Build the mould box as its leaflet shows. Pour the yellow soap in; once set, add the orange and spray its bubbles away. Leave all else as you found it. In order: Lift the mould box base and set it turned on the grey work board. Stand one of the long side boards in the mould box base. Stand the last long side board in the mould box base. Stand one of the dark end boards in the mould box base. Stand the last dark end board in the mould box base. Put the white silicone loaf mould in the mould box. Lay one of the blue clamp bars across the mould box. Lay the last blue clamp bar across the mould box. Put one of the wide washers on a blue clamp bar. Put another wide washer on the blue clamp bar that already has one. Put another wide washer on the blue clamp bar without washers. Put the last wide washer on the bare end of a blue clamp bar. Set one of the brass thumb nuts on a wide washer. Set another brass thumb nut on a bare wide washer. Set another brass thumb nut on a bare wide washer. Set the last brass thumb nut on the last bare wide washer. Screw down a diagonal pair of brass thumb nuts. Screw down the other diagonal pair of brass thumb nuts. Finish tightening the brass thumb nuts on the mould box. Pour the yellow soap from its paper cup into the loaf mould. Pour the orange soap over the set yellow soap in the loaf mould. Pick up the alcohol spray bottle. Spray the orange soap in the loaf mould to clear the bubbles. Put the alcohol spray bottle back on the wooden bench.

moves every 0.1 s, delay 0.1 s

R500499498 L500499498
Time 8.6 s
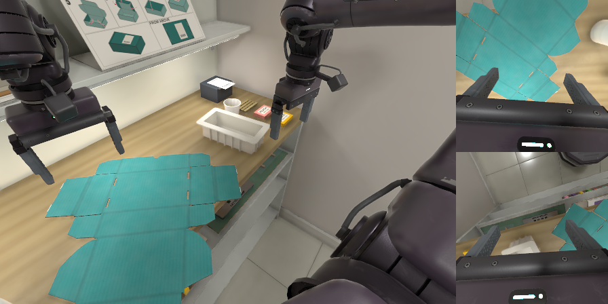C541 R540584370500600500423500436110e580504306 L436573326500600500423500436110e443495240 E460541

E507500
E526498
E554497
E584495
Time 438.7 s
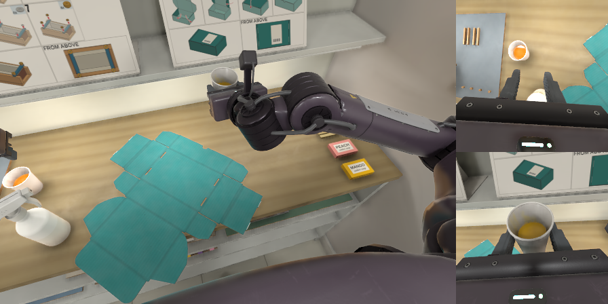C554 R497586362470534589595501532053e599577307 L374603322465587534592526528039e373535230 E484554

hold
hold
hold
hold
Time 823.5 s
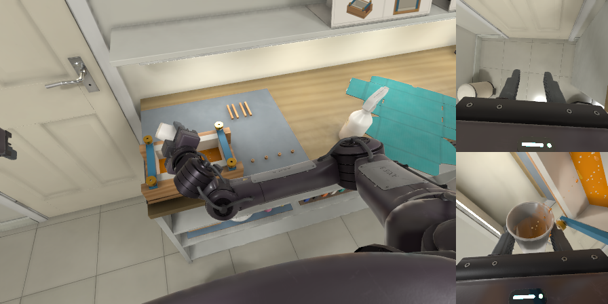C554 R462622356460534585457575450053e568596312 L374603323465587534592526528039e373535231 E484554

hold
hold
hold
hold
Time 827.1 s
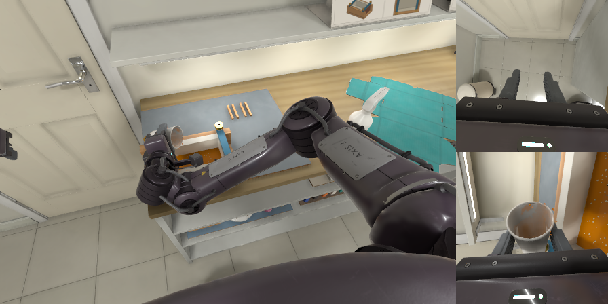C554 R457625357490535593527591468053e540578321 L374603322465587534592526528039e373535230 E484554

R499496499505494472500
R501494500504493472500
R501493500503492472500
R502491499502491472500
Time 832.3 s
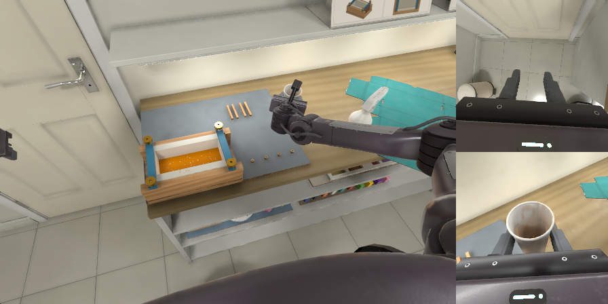C554 R561638414534534588593499464053e598578307 L374603322465587534592526528039e372535230 E484554

R540516520500505500500
R535514517500505500500
R527512513501504500500
R516514507
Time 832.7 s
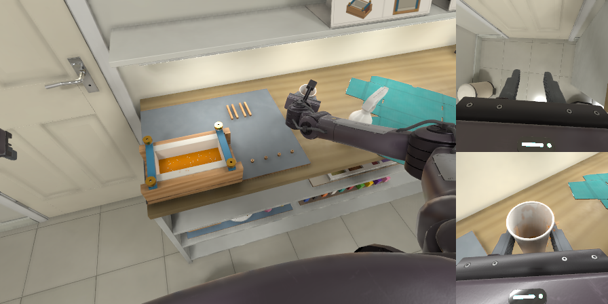C554 R578645424541534585590500457053e594582307 L374603322465587534592526528039e372535230 E484554

R507516502
R502514499
R500511498
R499509498
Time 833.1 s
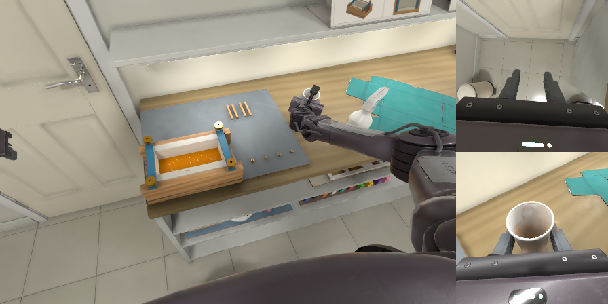C554 R583652426542534584590500455053e590585308 L374603322465587534592526528039e372535230 E484554

R500506499
R500503499
hold
hold
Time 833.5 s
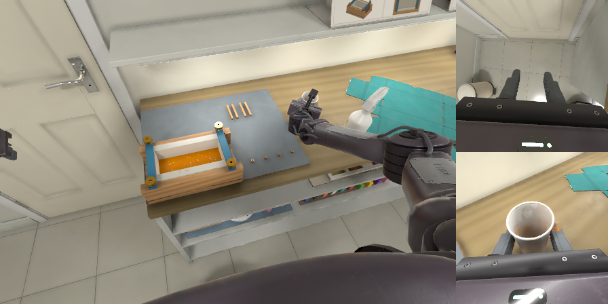C554 R583655426542533584590500455053e588587309 L374603322465587534592526528039e372535230 E484554

R500500499499500500540
R500500499499500500540
R500500499500500501540
R500500499500500501540
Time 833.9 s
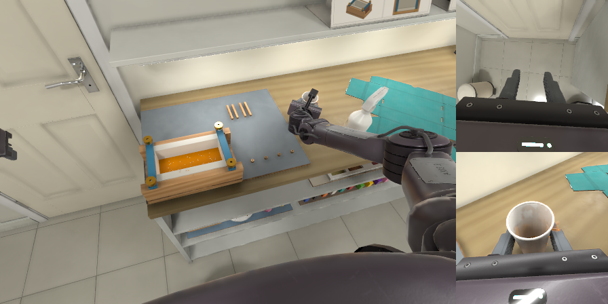C554 R583655426542534584590499455053e588587309 L374603322465587534592526528039e372535230 E484554

R500499499500500500540
R500498499500500500530
hold
hold
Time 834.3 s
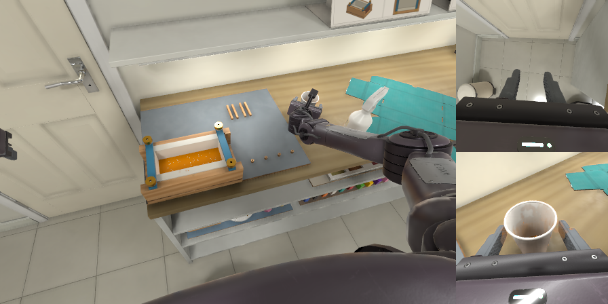C554 R583655426542534584590500455093e588587309 L374603322465587534592526528039e372535230 E484554

R499497495
R495494488
R492492481
R490490477
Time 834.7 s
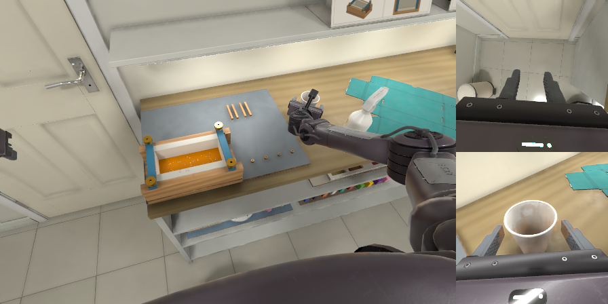C554 R582654423542535584590500456096e590586308 L374603322465587534592526528039e372535230 E484554

R488489475
R488489474
R488487475
R486482475
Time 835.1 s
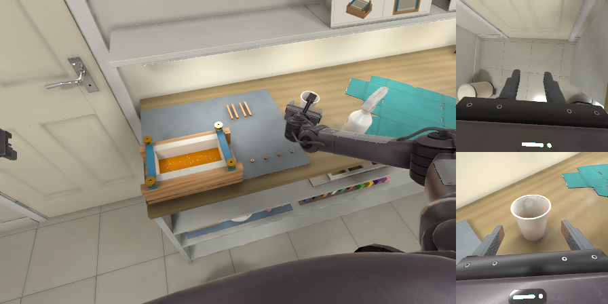C554 R576650413542535584590500456096e598582305 L374603322465587534592526528039e372535230 E484554

R484475475
R484469475
R484467476
R485470478
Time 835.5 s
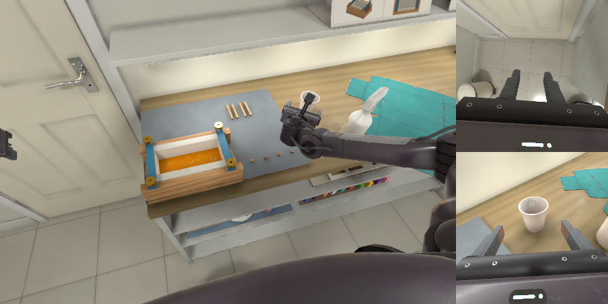C554 R570640402542535584590500456096e604577302 L374603322465587534592526528039e372535230 E484554

R488477482
R492484488
R496490493
hold
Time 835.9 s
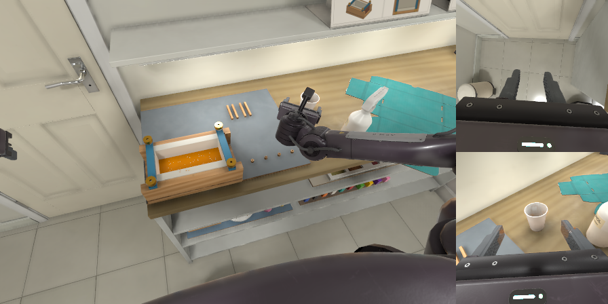C554 R564630395542535584590500456096e607572301 L374603323465587534592526528039e372535231 E484554

hold
hold
hold
hold
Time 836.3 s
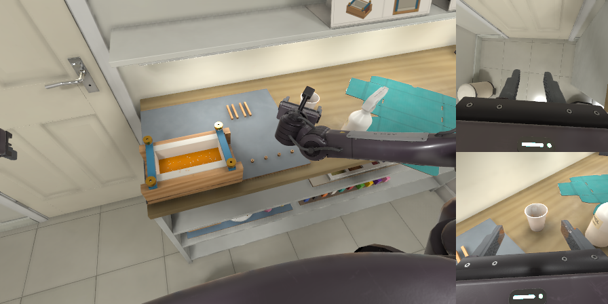C554 R564629394542535584590500455096e607572301 L374603322465587534592526528039e372535230 E484554

hold
R499499498
hold
hold
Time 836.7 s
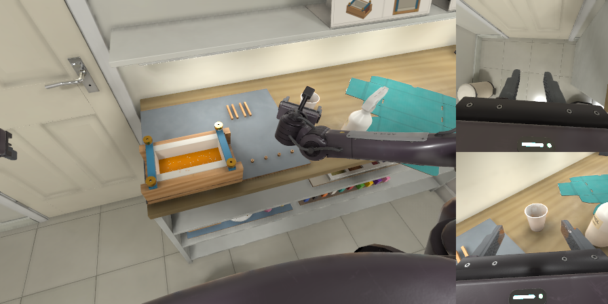C554 R564629394542534584590500455096e607572301 L374603322465587534592526528039e372535230 E484554

R500500499
hold
B500499500
B502491500
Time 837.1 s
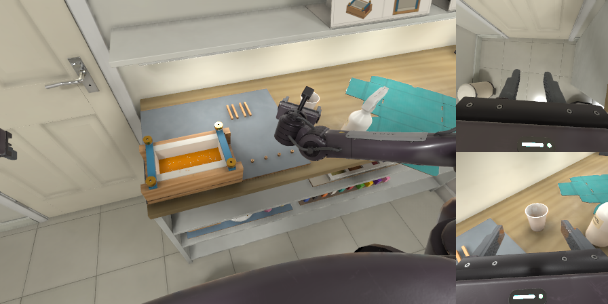C554 R563629394542534584590500455096e607572301 L374603322465587534592526528039e372535230 E484554

B504477499
B506463499
B507456499
B507458498
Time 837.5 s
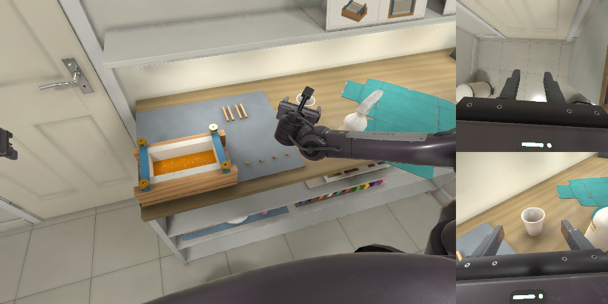C554 R565628395542534584589500455096e610572302 L375604323465587534592525529039e375534232 E484554

B505467498
B503481500
hold
hold
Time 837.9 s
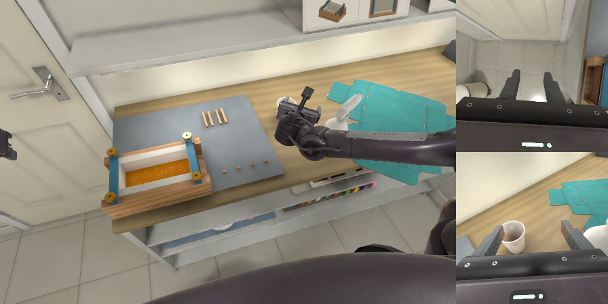C554 R562630393541535584590500456096e603572300 L373602322464587534592527528039e369535228 E484554

hold
hold
hold
hold
